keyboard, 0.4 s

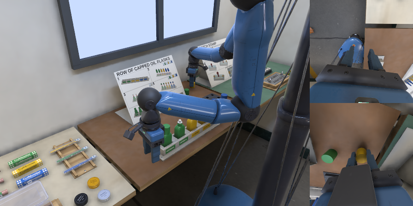R 245 674 1456, 0 100 0, 40 0 91, 32. L -24 562 625, 0 100 0, -51 0 86, 43. Base. Camera 710, -1 49 87, 100 2 0

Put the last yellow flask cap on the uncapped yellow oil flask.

R> d2 r40 s51 q35 x9
